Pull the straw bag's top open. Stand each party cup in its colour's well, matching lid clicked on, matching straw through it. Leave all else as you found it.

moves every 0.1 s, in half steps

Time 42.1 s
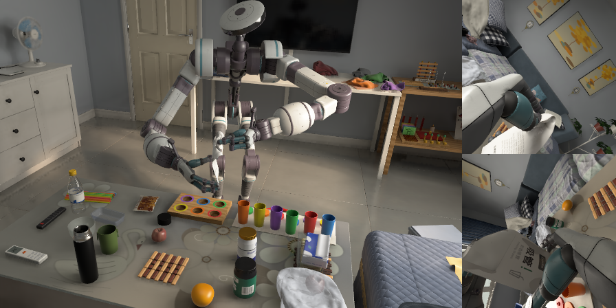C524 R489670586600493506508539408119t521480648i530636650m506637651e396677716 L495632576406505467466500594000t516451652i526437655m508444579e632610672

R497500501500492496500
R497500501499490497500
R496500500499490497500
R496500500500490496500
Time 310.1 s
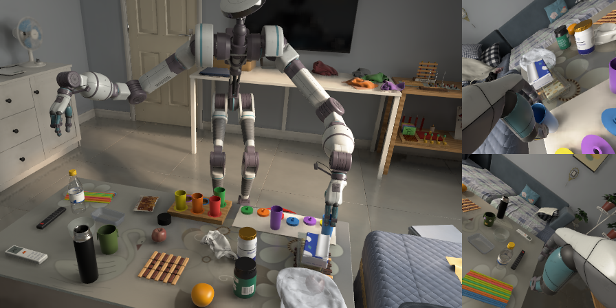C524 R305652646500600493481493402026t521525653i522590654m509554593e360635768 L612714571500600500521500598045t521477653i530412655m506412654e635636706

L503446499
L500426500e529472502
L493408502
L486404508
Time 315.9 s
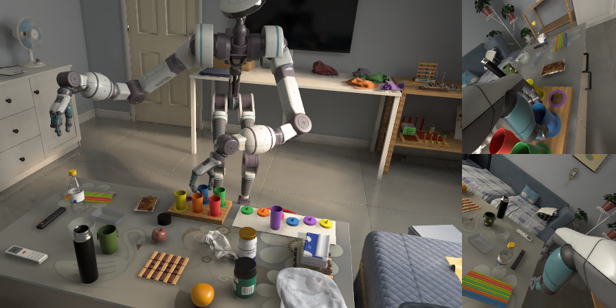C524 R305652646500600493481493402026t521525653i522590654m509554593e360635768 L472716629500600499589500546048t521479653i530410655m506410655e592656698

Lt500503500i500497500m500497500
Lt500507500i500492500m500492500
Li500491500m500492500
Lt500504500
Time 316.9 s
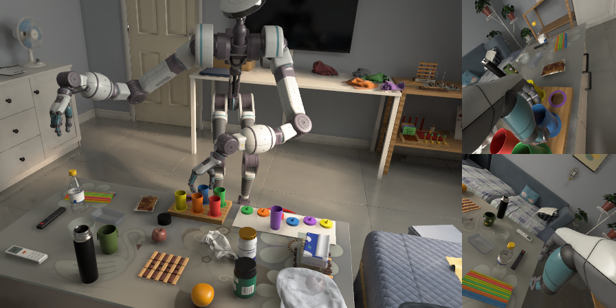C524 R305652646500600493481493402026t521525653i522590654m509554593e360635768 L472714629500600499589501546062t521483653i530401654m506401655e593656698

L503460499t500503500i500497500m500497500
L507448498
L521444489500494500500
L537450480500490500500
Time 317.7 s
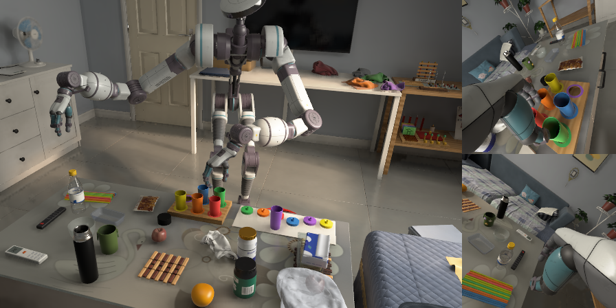C524 R305652646500600493481493402026t521525653i522590654m509554593e360635768 L492700619500600500580500561067t521486653i530398654m506398655e605651698

L595502450500476500500
L598502449500478500500
L598500449500478500500
L598500449501476498500e542484514
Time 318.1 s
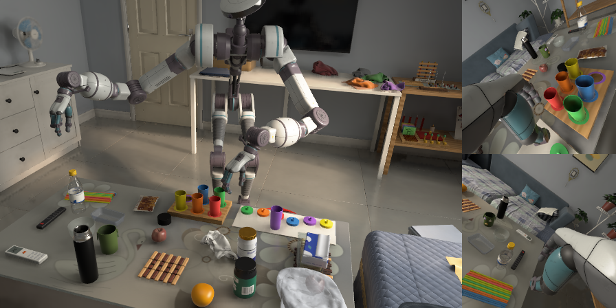C524 R305652646500600493481493402026t521525653i522590654m509554593e360635768 L513700608499600500568500573067t521486653i530398654m506398655e615649702

L597502451501476498500e538484512
L595500450498476499500e536486511
L595500450498476499500
L597500451500476500500
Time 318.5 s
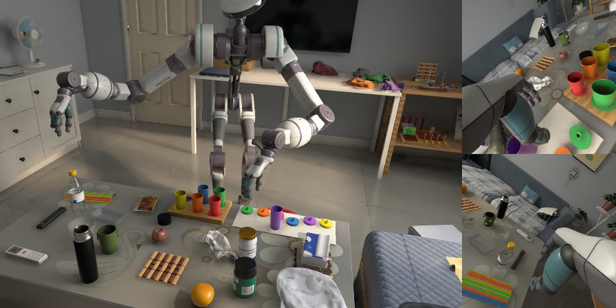C524 R305652646500600493481493402026t521525653i522590654m509554593e360635768 L533700597500600500554500584067t521486653i530398654m506398655e623646704

L595500450500476500500
L595504452501478498500
L583506456499482497500
L566508465498484499500
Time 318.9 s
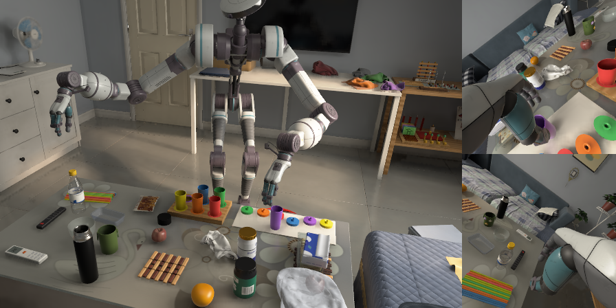C524 R305652646500600493481493402026t521525653i522590654m509554593e360635768 L552701588500600500541500591067t521486653i530398654m506398655e627644706

L548508475498488499500
L529508485
L513506494
hold
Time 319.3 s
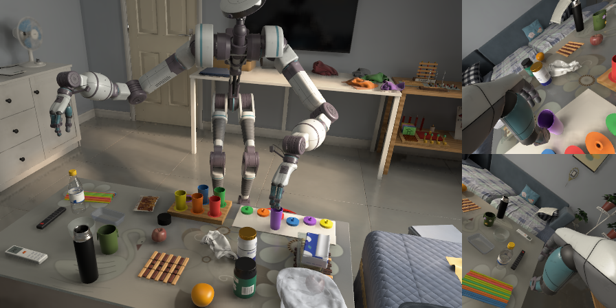C524 R305652646500600493481493402026t521525653i522590654m509554593e360635768 L558702585500600500537500593067t521486653i530398654m506398655e628643706

L500500500500498500500
hold
hold
L498514499
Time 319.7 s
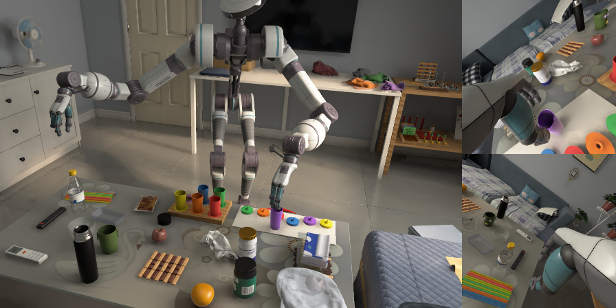C524 R305652646500600493481493402026t521525653i522590654m509554593e360635768 L558702585500600500536500593067t521486653i530398654m506398655e628643706

L498530499t500497500i500502500m500502500e494502498
L498546499i500501500m500501500
L499552497t500494500i499503500m500502500
L498548499t500498500m500502500
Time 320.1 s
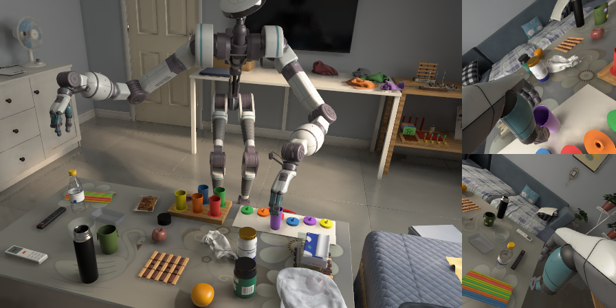C524 R305652646500600493481493402026t521525653i522590654m509554593e360635768 L557712585500600500536500593061t521482653i530400654m506400655e625645706

L498530499t500497500i500503500
L500514500t500501500i500501500
hold
hold
Lt500499500i500502500m500502500
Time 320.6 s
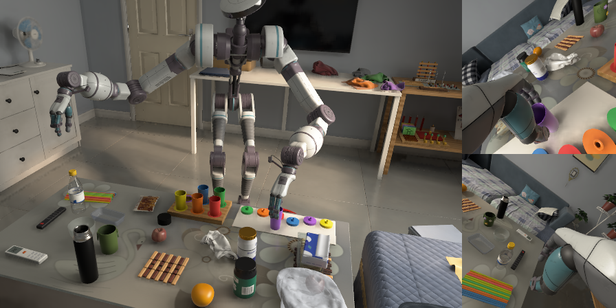C524 R305652646500600493481493402026t521525653i522590654m509554593e360635768 L557715585500600500536500593060t521482653i530402654m506401655e624647707

Lt500495500i500505500m500505500
hold
Lt500496500i500505500m499505500
Lt500497500i500504500m499505500
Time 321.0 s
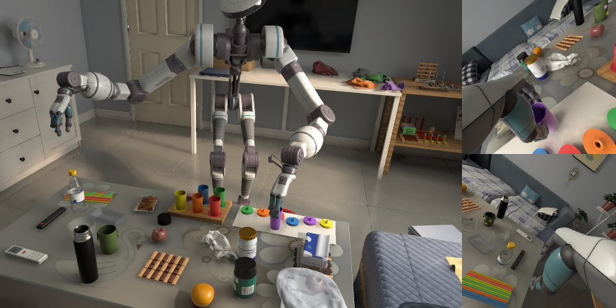C524 R305652646500600493481493402026t521525653i522590654m509554593e360635768 L557715585500600500536500593050t521478653i530407654m506407655e624647707

Lt500497500i500504500m500505500
Lt500501500i500499500m500505500
Lm500505500
Lt500499500i501500500m500501500
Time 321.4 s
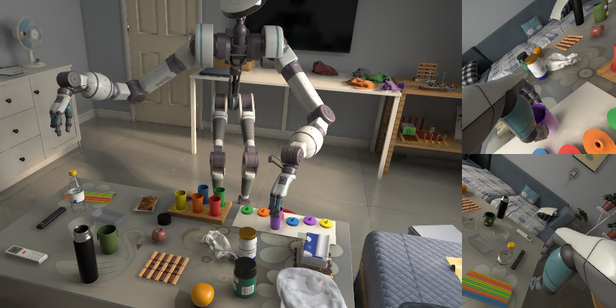C524 R305652646500600493481493402026t521525653i522590654m509554593e360635768 L557715585500600500536500593048t521479653i530407654m506412655e624647707

Lt500494500i500503500
Lt501490499i500506499m500500499
Lt500489499i500506500m500502499
Lt500491499m500503499
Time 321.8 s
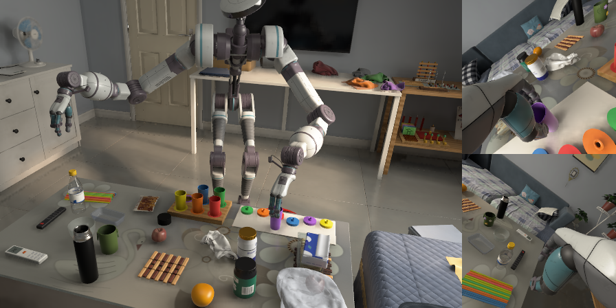C524 R305652646500600493481493402026t521525653i522590654m509554593e360635768 L557715585500600500536500593045t521475653i530409655m506411654e624647707

Lt500491498i500507499m500505499
hold
hold
L500488500t501490499
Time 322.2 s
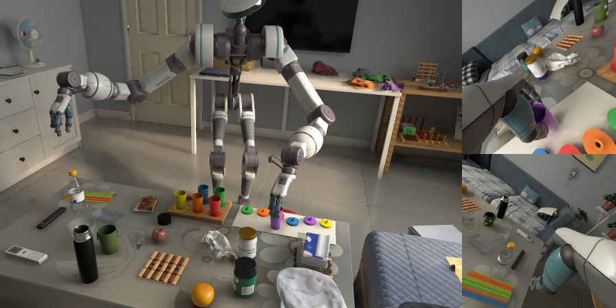C524 R305652646500600493481493402026t521525653i522590654m509554593e360635768 L557715585500600500536500593044t521476653i530410654m505412654e624647707

L500470500
L500446500
L497426501
L493410502500502500500
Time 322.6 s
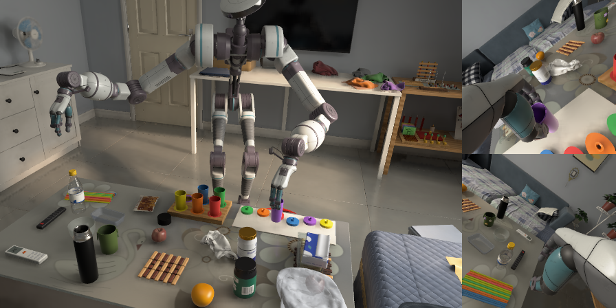C524 R305652646500600493481493402026t521525653i522590654m509554593e360635768 L557702585500600499536501593044t521476653i530410654m505412654e627644706

L486404508e521470484
L471414515500504500500e514474484
L450434524502508501500
L425462534503514499500
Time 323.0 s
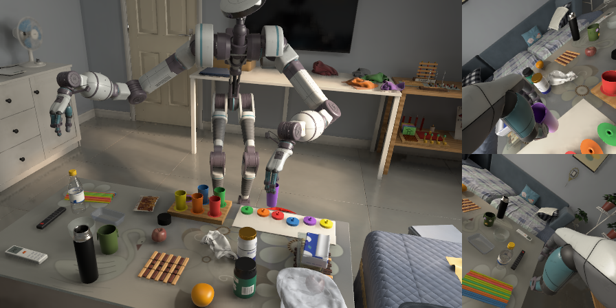C524 R305652646500600493481493402026t521525653i522590654m509554593e360635768 L549686589500600499540501591044t521476653i530410654m505412654e630639704

L410480541501518498500
L401494548500520500500
L401498548502522501500
L397500547502522501500e466512483
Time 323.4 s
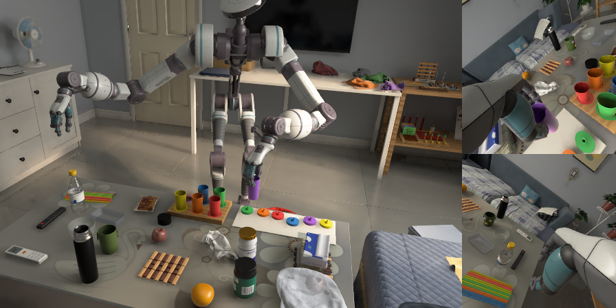C524 R305652646500600493481493402026t521525653i522590654m509554593e360635768 L528684599500600500554500584044t521476653i530410654m505412654e624642701

L397500547500522500500e464510482
L398500550500522500500e459512483
L398498550501522503500e455514483
L396500549501520503500e451514482
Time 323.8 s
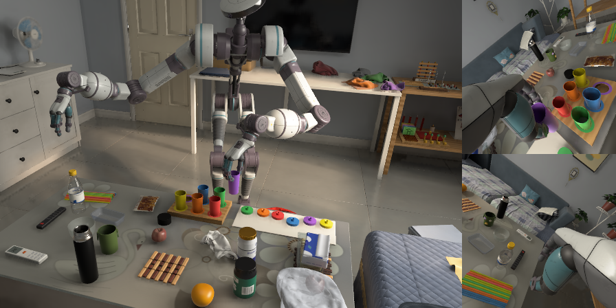C524 R305652646500600493481493402026t521525653i522590654m509554593e360635768 L506684609500600500567500575044t521476653i530410654m505412654e615645697

L397500547500520500500
L399500548500522500500
L398498550500522500500
L398498550500522500500
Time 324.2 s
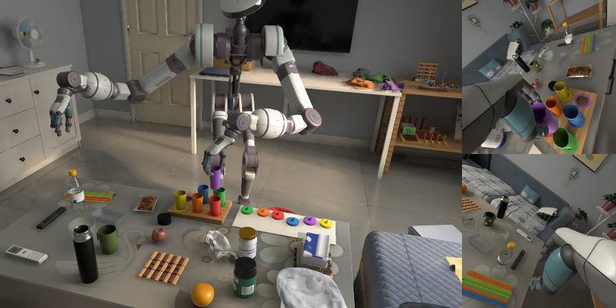C524 R305652646500600493481493402026t521525653i522590654m509554593e360635768 L484684619501600499578500563044t521476653i530410654m505412654e603648693

L396500549502522501500
L399500548501520503500e437504479
L402502546499520502500
L413512540500518500500
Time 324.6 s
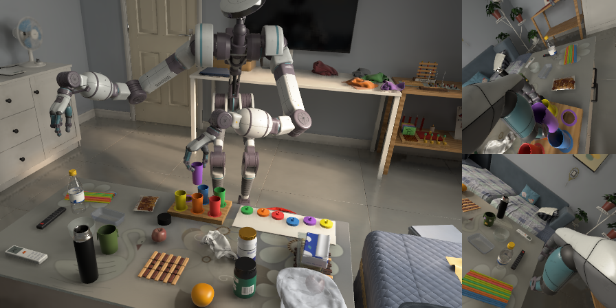C524 R305652646500600493481493402026t521525653i522590654m509554593e360635768 L463685629500600500586500550044t521476653i530410654m505412654e589649689

L425528536500516500500
L448548525500510500500
L468562516499506502500
L486568508t500490498m501503499
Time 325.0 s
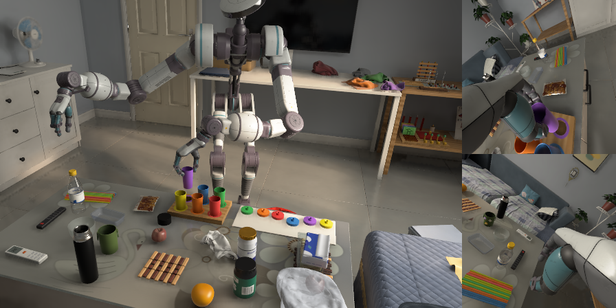C524 R305652646500600493481493402026t521525653i522590654m509554593e360635768 L453696634500600500590500544044t521476653i530410654m505412654e580652690

L495564502
L500550500
L501532498
L501514498500500500500
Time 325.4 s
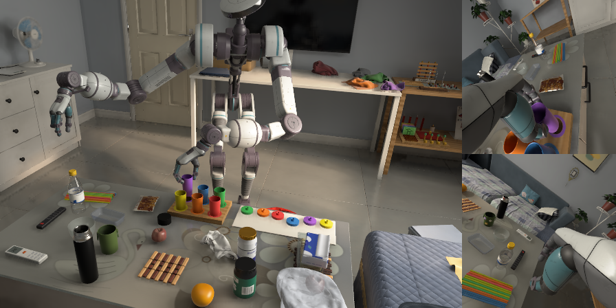C524 R305652646500600493481493402026t521525653i522590654m509554593e360635768 L452705634500600500590500544044t521476653i530410654m506412654e579655693

L500504500
hold
hold
L499506502
L497512501
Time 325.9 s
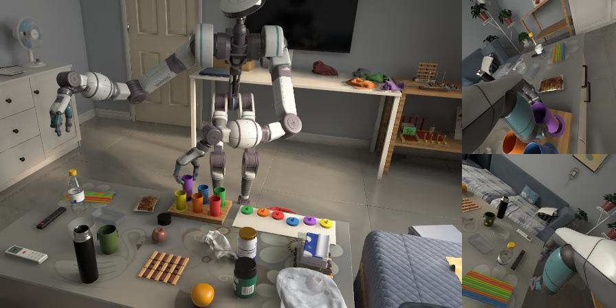C524 R305652646500600493481493402026t521525653i522590654m509554593e360635768 L452706634500600500590500544044t521476653i530410654m506412654e579656693

L495520502
L496524500e497502501
L497528501
L500524500
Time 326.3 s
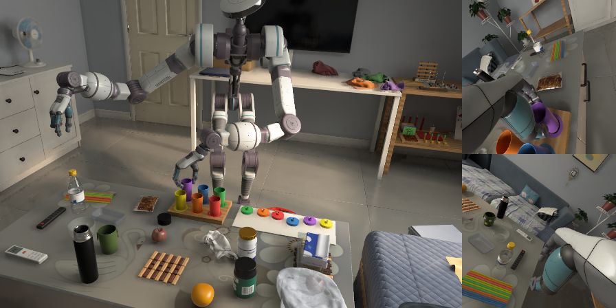C524 R305652646500600493481493402026t521525653i522590654m509554593e360635768 L451712634500600500590500544044t521476653i530410654m506412654e578656694

L500520500
L501514498
hold
L500502500
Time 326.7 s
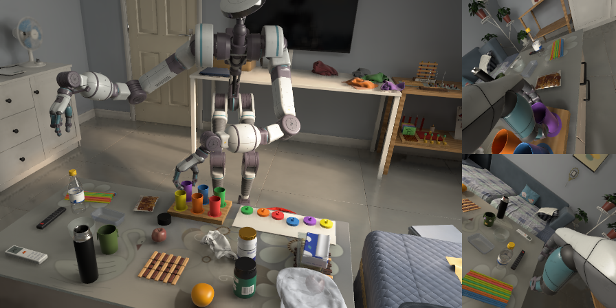C524 R305652646500600493481493402026t521525653i522590654m509554593e360635768 L451714634500600500590500544044t521476653i530410654m506412654e577657695

hold
hold
L500506500
L500512500t500492499i500504499m500502499
L500510500t500497500i500501500m500501500
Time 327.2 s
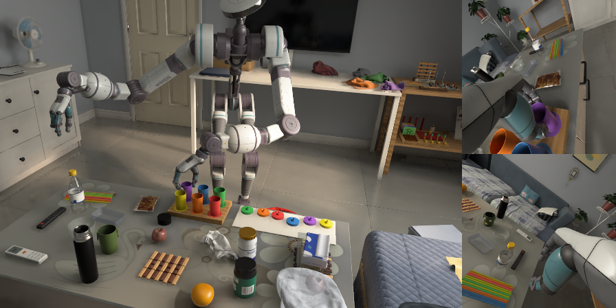C524 R305652646500600493481493402026t521525653i522590654m509554593e360635768 L451716634500600500590500544045t521476653i530410654m506412654e577658695

L500504500t500501500i500499500m500499500
hold
Lt500501500i500499500m500499500
Lt500501500i500499500m500499500
Lt500503500i500497500m500497500
Lt500507500i500494500m500492500
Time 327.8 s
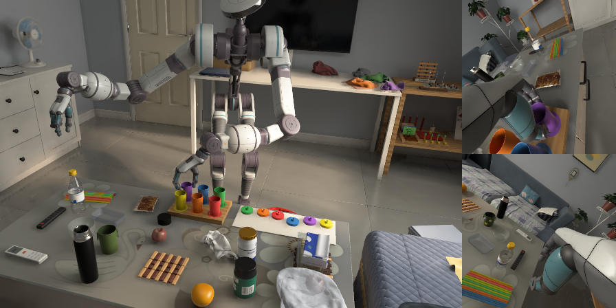C524 R305652646500600493481493402026t521525653i522590654m509554593e360635768 L451716634500600500590500544050t521479653i530408655m506410655e577658695

Li500493500m500491500
Lt500503500
hold
hold
Li499500500
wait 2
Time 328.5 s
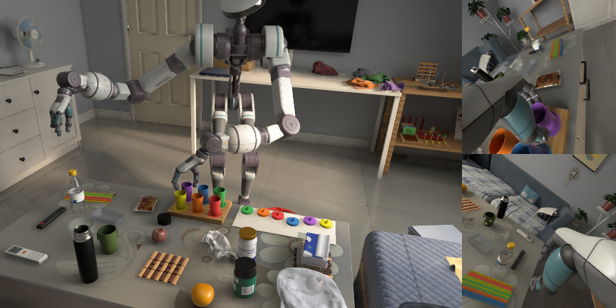C524 R305652646500600493481493402026t521525653i522590654m509554593e360635768 L451716634500600500590500544063t521484653i530401655m506401655e577658695

L500490500
L500478500t501501500i500498500m500498500
L502458501t501503500i500497500m500497500
L504444500
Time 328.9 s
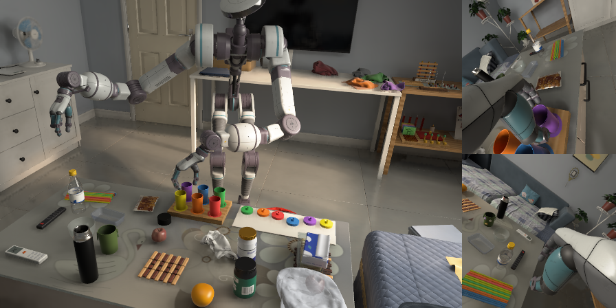C524 R305652646500600493481493402026t521525653i522590654m509554593e360635768 L452711634500600500590500544065t521485653i530399655m506399655e578657694

L519440494500496500500t500502500
L535444492500492500500
L559458486500486500500e549490499
L578472480502480501500
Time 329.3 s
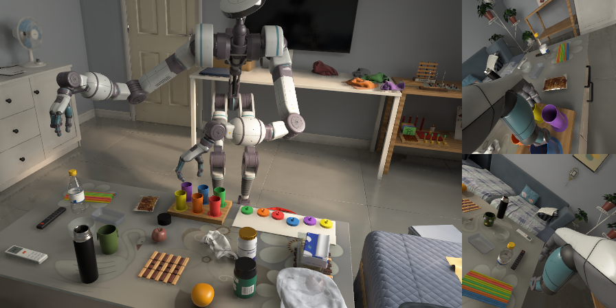C524 R305652646500600493481493402026t521525653i522590654m509554593e360635768 L459700632500600499587501550068t521486653i530398655m506398655e585655693

L592488477502476501500
L601498476501474498500
L603502475501472498500
L604500473500472500500
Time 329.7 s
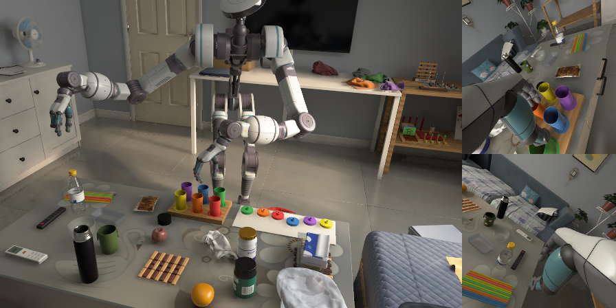C524 R305652646500600493481493402026t521525653i522590654m509554593e360635768 L480698627500600500576500565068t521486653i530398654m506398655e599655700

L603502475500472500500e565496533
L603502475500472500500e563492532
L603502475501470498500e558494534
L603502475501470498500
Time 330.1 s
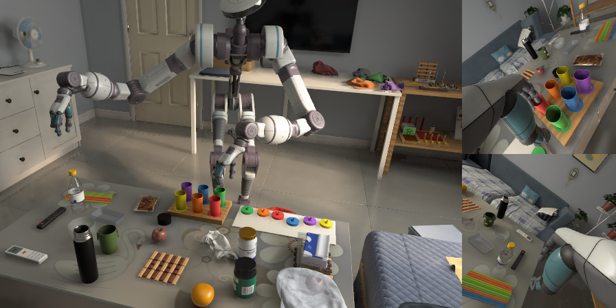C524 R305652646500600493481493402026t521525653i522590654m509554593e360635768 L502698622499600500560500580068t521486653i530398655m506398655e613654707

L602504474501474498500
L599510475500476500500
L592524477498480499500
L587542479499486497500e538492529
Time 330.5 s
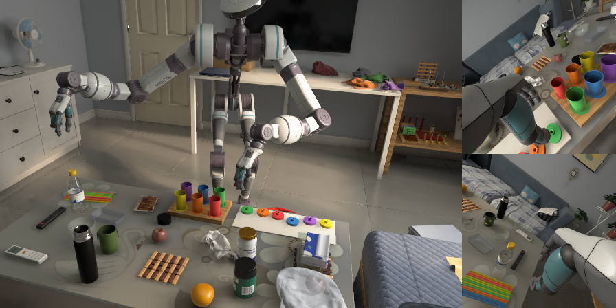C524 R305652646500600493481493402026t521525653i522590654m509554593e360635768 L523701617499600500545500589068t521486653i530398654m506398655e623653715

L578558480501492498500e533492525
L573570482500496500500e527496525
L561570484e521498523
L552558485
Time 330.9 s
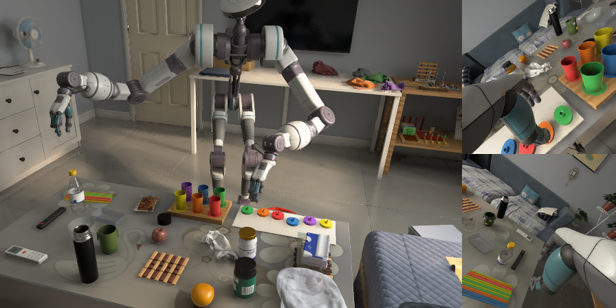C524 R305652646500600493481493402026t521525653i522590654m509554593e360635768 L539714613500600500541500591068t521486653i530398655m506398655e629652720

L536542490
L525528496
L511512498
L504504500
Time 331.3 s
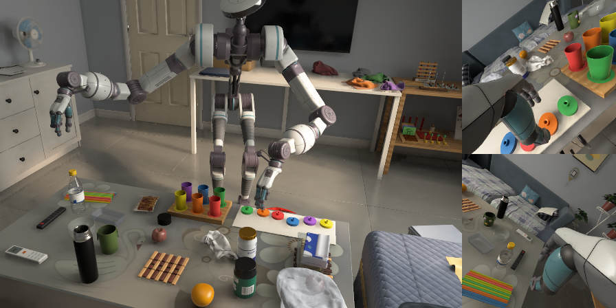C524 R305652646500600493481493402026t521525653i522590654m509554593e360635768 L545721611500600500541500591068t521486653i530398655m506398655e630652722

hold
hold
L500510500
L501522503t500498500
L503536503t500499500i500501500m500501500
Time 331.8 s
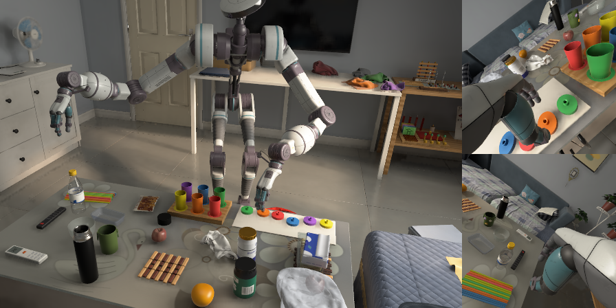C524 R305652646500600493481493402026t521525653i522590654m509554593e360635768 L545723611500600500541500591068t521486653i530398655m506398655e629653722

L506542502
L504540501
L502532501
L499522502
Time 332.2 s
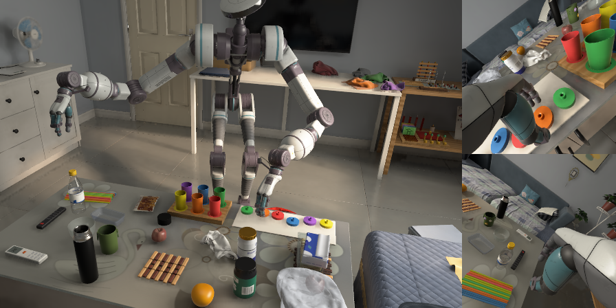C524 R305652646500600493481493402026t521525653i522590654m509554593e360635768 L546731612500600500541500591066t522485653i530399655m506399655e628655723

L499516502
hold
L500502500
Lt500498500i500502500m500502500
Lt500495500i500505500m500505500
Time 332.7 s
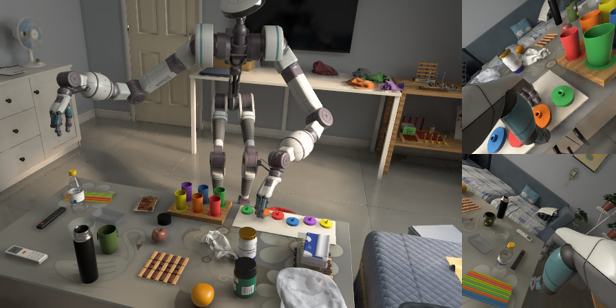C524 R305652646500600493481493402026t521525653i522590654m509554593e360635768 L546733612500600500541500591066t522485653i530399655m506399655e627655724

Lm500505500
Lt500495500i500505500m500505500
Lt500496500i500505500m500505500
Lt500496500i500505500m500505500
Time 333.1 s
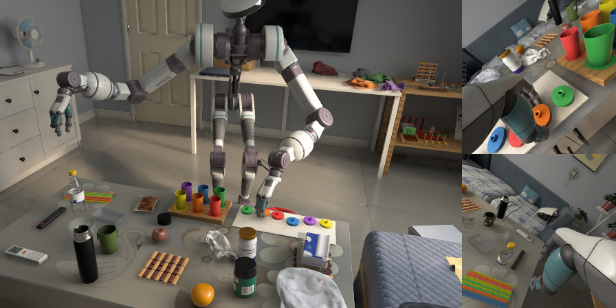C524 R305652646500600493481493402026t521525653i522590654m509554593e360635768 L546733612500600500541500591055t522480653i529405655m506405655e627655724

Lt500501500i501500500m500505500
Lt500498500i500501500m500500499
Lt500494499i500503499m500500499
Lt500489499i500506499m500501499
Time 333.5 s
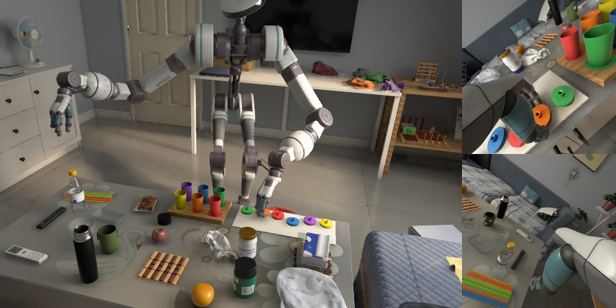C524 R305652646500600493481493402026t521525653i522590654m509554593e360635768 L546733612500600500541500591053t522480653i530406654m506406654e627655724

hold
Li500506499m500504499
Lt501491499
hold
Lm500504500
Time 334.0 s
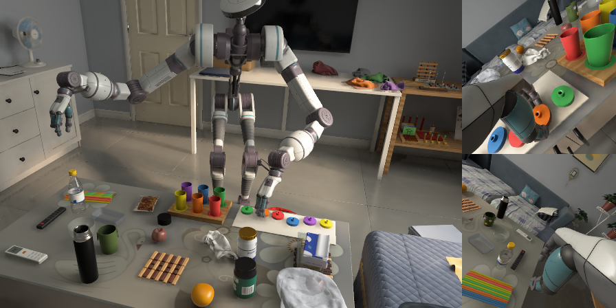C524 R305652646500600493481493402026t521525653i522590654m509554593e360635768 L546733612500600500541500591051t522479653i530407654m506407654e627655724

L500498500
L500488500
L498476499
L489454500
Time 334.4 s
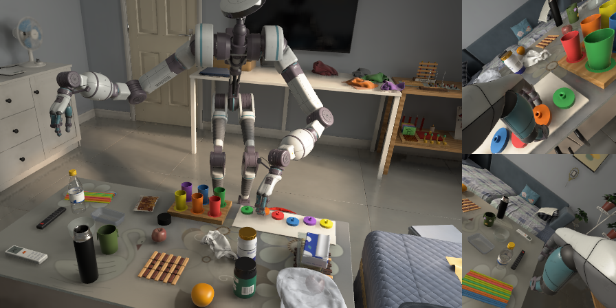C524 R305652646500600493481493402026t521525653i522590654m509554593e360635768 L546729612500600500541500591051t522479653i530407654m506407655e628655724

L478438500e507486486
L465422497e502486477
L455414496e493490472
L443414498e483494466
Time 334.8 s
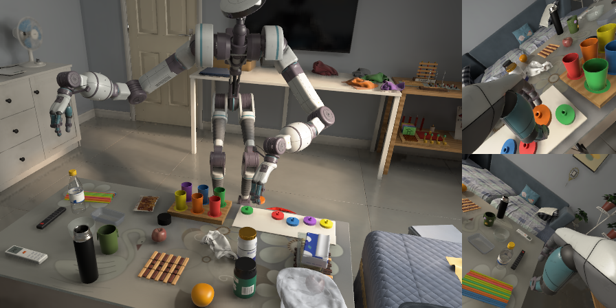C524 R305652646500600493481493402026t521525653i522590654m509554593e360635768 L538713612500600499541501591051t522479653i530407654m506407655e628652720

L435420497500502500500
L425434495500506500500
L418452497501510498500
L408472495501514498500
